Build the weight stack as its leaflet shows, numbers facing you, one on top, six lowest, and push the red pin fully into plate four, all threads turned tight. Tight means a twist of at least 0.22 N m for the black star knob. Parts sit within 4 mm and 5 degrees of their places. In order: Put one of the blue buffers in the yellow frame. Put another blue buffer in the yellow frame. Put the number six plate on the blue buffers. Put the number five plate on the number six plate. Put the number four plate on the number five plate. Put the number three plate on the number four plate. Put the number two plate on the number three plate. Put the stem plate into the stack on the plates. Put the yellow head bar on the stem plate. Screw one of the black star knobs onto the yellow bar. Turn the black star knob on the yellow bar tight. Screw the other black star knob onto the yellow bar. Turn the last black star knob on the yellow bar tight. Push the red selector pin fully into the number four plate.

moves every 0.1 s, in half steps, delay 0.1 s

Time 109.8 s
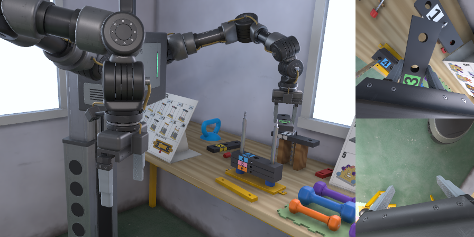C514 R475573399500600500537500593110e417488404 L610578565500600500595500469056e574487611

L481432491500556500500e482456499
L477436489500556498500e480452497
L471444490500556498500e480454499
L467450488500556500500e480458499
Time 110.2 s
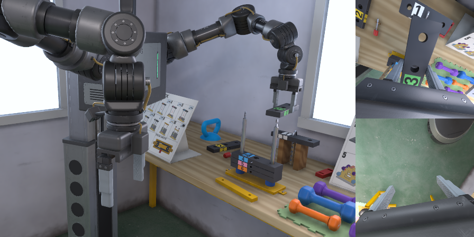C514 R475574399500600500537500593110e417488404 L607566563500600500574500433056e571478611

L461458486500556500500e480462499
L459462482500556500500e480464499
L453468481500556500500e482468499
L449474481500556500500e484470499
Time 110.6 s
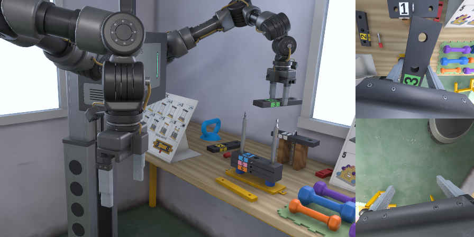C514 R475574399500600500537500593110e417488404 L600558560501600500540500408056e567471612

L451482479500556500500e486476497
L455486479500556500500e487480491
L463490478500556500500e487482489
L469492478500554500500e489484487
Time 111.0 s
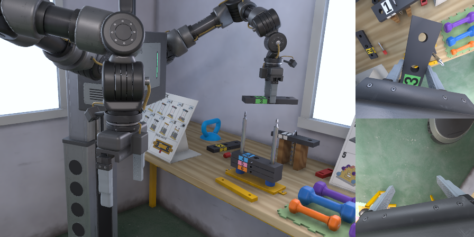C514 R475574399500600500537500593110e417488404 L590556556501600500498500400056e565466611

L473494480500550500500e491486485
L473494478500548500500e491488483
L475494480500546500500e491488483
L477498477498546500500e493490480
